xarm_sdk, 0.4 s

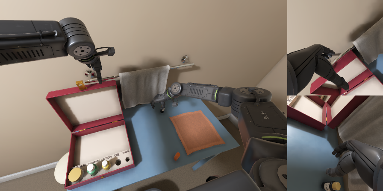R 557 -247 122, 1 0 -100, 50 86 0, 43, tips 13 11 105, 20 66 105, 6 67 105, -8 34 55, -18 33 50. L 567 38 433, 0 0 -100, -100 0 0, 81, tips 13 10 103, 18 -89 104, 3 -90 105, -11 -90 102, -24 -88 86. Base. Camera 132 -24 717, 67 -20 -72, -28 -96 0
right.set_servo_cartesian([557.1, -246.5, 121.8, 179.8, 0.3, 149.7])
right.set_gripper_position(448)
right.move_thumb(12.7, 11.4, 104.9)
right.move_index(20.2, 66.4, 105.5)
right.move_middle(5.8, 66.5, 105.1)
right.move_ring(-8.4, 33.9, 55.3)
right.move_little(-17.6, 33.1, 49.6)
left.set_servo_cartesian([567.4, 37.9, 432.6, 179.9, 0.1, -89.9])
left.set_gripper_position(850)
left.move_thumb(12.7, 10.3, 103.3)
left.move_index(17.7, -89.0, 104.3)
left.move_middle(3.3, -89.5, 105.2)
left.move_ring(-10.5, -90.1, 102.1)
left.move_little(-23.6, -87.9, 85.7)
base.move(0.0, 0.0, 0.0)

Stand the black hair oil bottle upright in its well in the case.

right.set_servo_cartesian([596.5, -308.8, 106.6, 180.2, 0.1, 149.9])
right.set_gripper_position(451)
right.move_thumb(12.8, 10.9, 104.9)
right.move_index(20.2, 66.0, 105.4)
right.move_middle(5.8, 66.6, 105.1)
right.move_little(-18.2, 33.2, 48.8)
left.set_servo_cartesian([567.5, 38.0, 432.5, 179.9, 0.0, -89.9])
base.move(-0.3, 0.0, 0.0)
